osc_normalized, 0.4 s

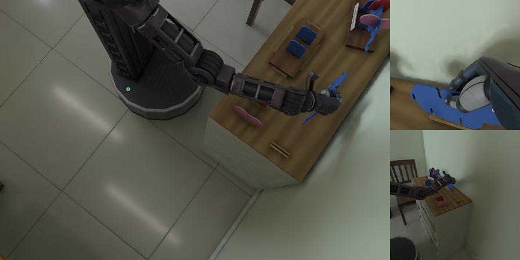R 719 -79 906, 17 75 -64, 98 -22 1, 1, tips 13 31 104, 18 45 105, 3 44 105, -11 43 102, -23 41 91. Base. Camera 450 -574 1948, -7 19 -98, 91 41 1

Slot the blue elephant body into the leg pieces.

[0.005, 0.000, 0.038, 0.000, 0.000, 0.000, 0.99, 0.000, 0.000, 0.000, 0.000, 0.000, 0.000, 0.000, 0.000, 0.000, 0.000, 0.000, 0.000, 0.000, 0.000, 0.000, 0.000, 0.000, 0.000]
